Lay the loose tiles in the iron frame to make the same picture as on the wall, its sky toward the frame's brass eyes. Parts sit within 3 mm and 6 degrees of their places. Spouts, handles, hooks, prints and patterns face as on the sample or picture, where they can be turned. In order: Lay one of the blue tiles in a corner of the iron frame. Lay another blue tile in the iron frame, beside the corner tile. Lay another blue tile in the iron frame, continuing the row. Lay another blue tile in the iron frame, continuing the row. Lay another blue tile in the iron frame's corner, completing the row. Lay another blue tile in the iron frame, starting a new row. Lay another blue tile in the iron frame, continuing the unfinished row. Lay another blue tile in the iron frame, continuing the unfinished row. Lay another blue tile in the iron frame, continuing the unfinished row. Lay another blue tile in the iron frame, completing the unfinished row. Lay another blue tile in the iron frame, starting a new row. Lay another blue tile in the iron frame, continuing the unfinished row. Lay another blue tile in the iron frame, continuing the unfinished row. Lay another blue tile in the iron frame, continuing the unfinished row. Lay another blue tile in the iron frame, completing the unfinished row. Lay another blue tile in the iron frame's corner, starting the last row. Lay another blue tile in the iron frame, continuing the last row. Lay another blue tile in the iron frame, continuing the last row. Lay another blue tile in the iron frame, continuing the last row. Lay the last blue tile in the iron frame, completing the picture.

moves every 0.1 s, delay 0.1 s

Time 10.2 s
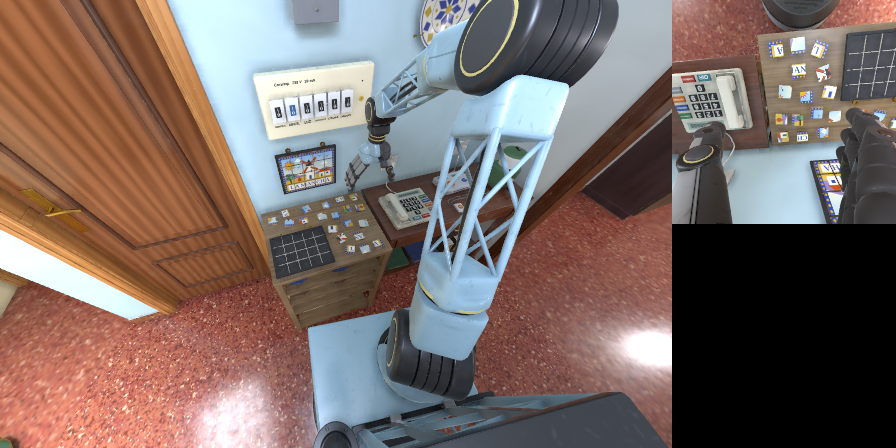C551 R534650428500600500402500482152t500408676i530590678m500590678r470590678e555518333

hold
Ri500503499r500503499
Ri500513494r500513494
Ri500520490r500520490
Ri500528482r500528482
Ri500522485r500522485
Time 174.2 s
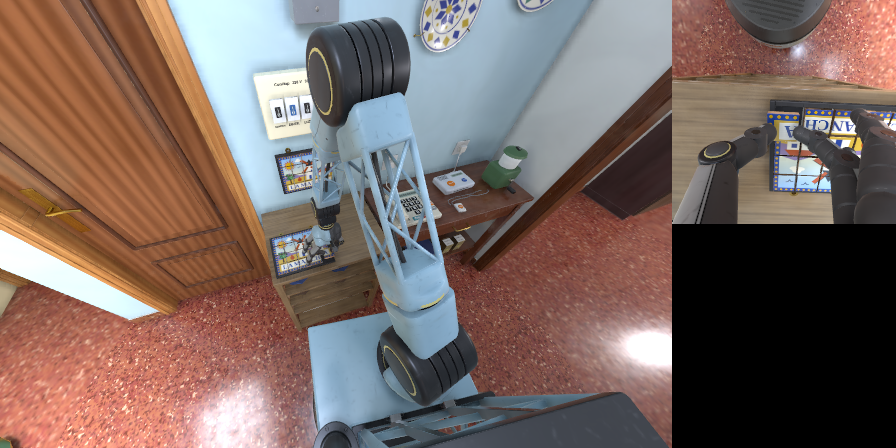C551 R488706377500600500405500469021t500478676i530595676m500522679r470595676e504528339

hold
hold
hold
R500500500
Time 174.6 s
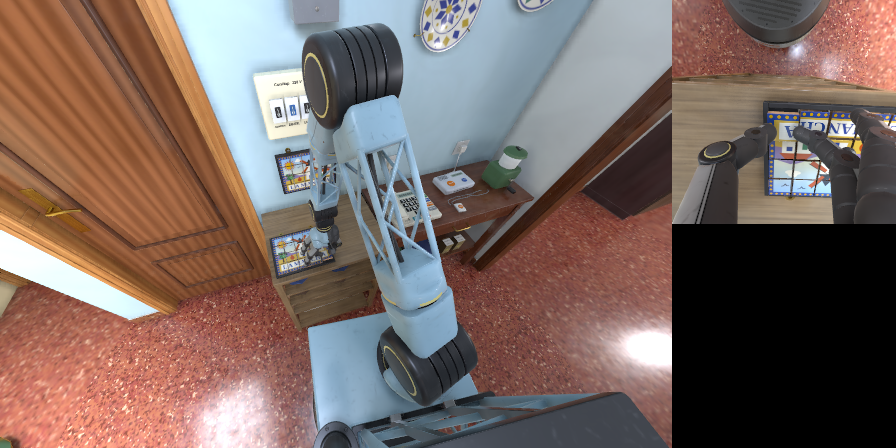C551 R488707377500600500405500469021t500478676i530595676m500522679r470595676e503529340

hold
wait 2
R499504500
R498509500
R498511500
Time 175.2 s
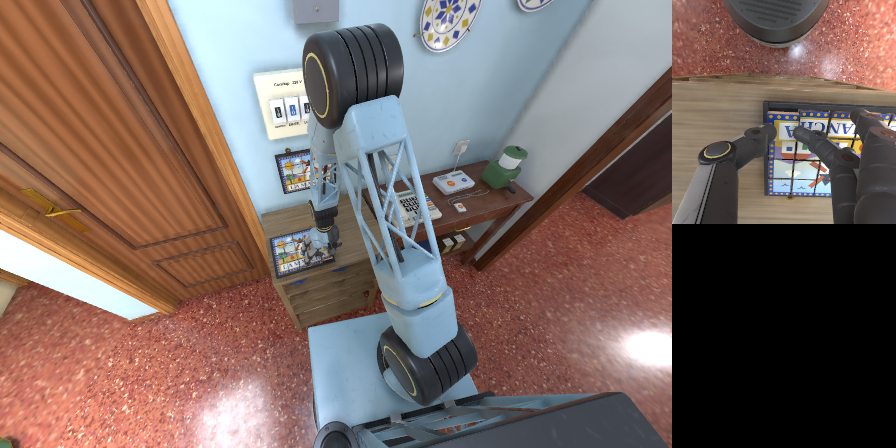C551 R487708377500600500405500469021t500478676i530595676m500522679r470595676e503530342

R500509500
R501505499t500506497i500507496m500489496r500507496
R501503500t500500499i500519489m500496498r500517491
R500501500t500496499i500521488m500501499r500528482
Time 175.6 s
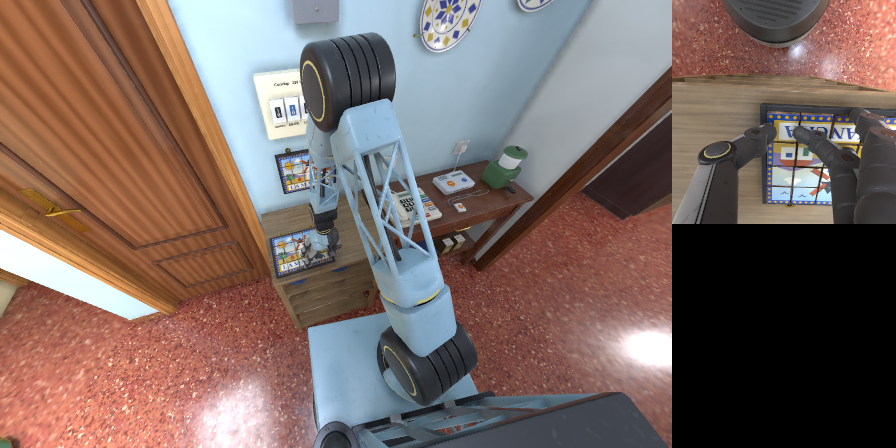C551 R487711377500600500405500469021t500478676i530598675m500522679r470598675e502532343

R500499500t500496500i500517489m500503500
R500495500t500496500i500514490r500514489
R499490499t500498500i500510492m500502500
R494486497t500495500m500504500
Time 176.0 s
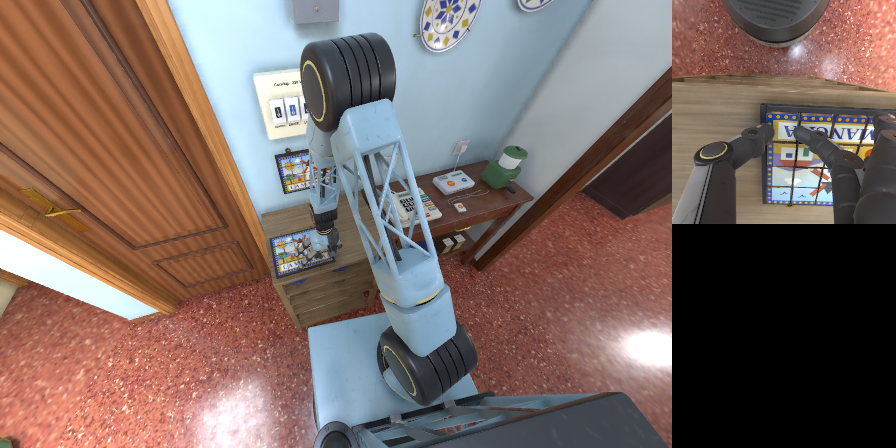C551 R487710377500600500405500469027t500474676i530620661m500524678r470623658e502531342

R487482493t500493500m500507500
R475473488t500490500m500510500
R466464484
R465462483t500495500
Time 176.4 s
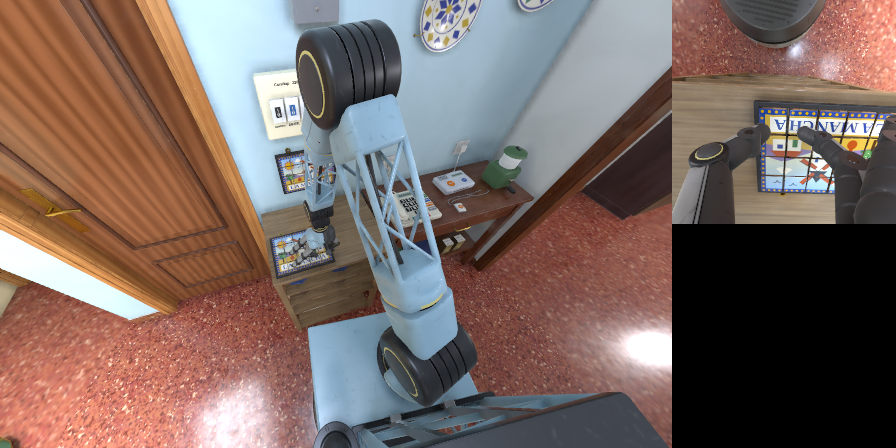C551 R480701373500600500405500469042t500467676i530625657m500531678r470624658e500524331

R470468485t500498500
R480479491
R489488495
R496494499
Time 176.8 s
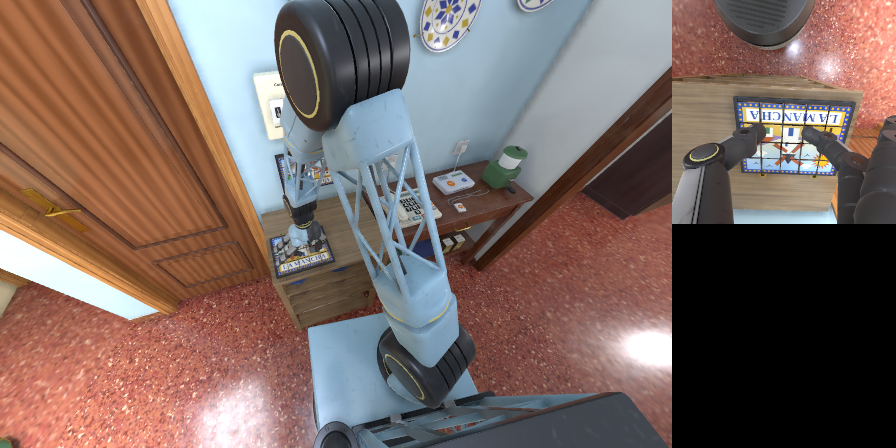C551 R470690368500600500405500469048t500464676i530625657m500535678r470624658e499519321

R499497500
hold
hold
hold
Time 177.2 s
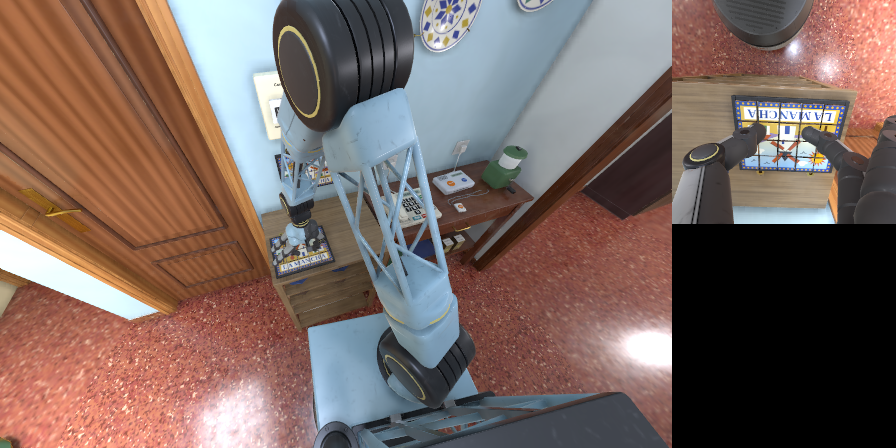C551 R469689368500600500405500469048t500464676i530625657m500535678r470624658e500519321

hold
hold
hold
hold
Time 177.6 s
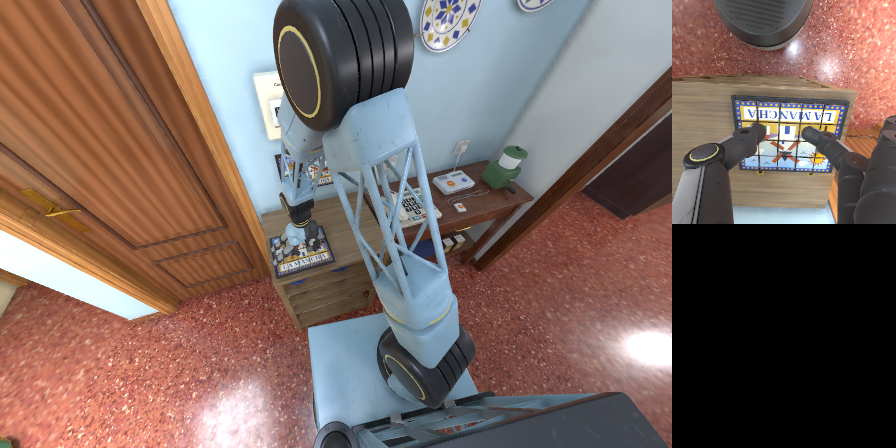C551 R469689368500600500405500469048t500464676i530625657m500535678r470624658e500519321

hold
hold
hold
hold
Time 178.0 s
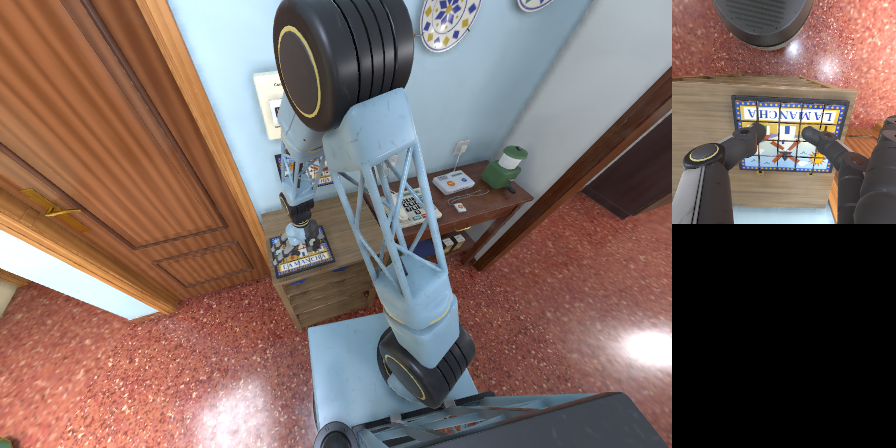C551 R469689368500600500405500469048t500464676i530625657m500535678r470624658e500519321

done
